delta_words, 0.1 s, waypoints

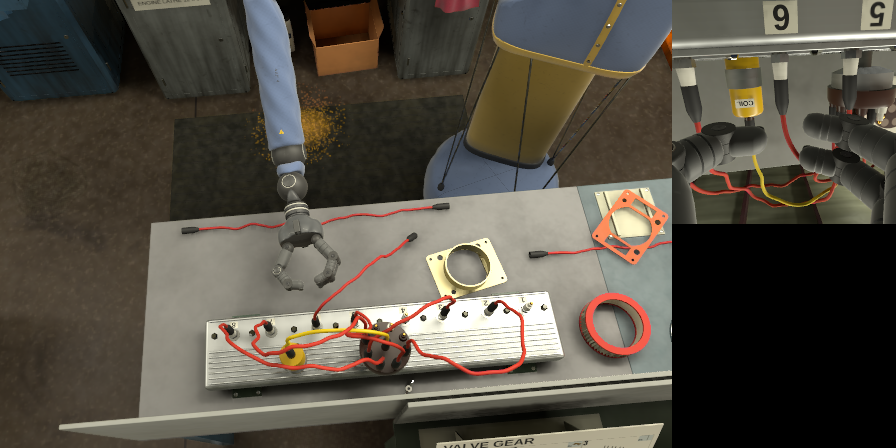R -97 1210 387, 19 3 -98, 98 -12 18, 27, tips 0 -25 159, 15 24 160, -15 24 160. Base. Camera 1350, -3 91 41, 100 3 0

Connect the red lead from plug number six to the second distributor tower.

R right 7 up 13 away 51 tipaway 13 ccw 1 tipright 2 open 1t500500500i500500501m500501500 B500500501
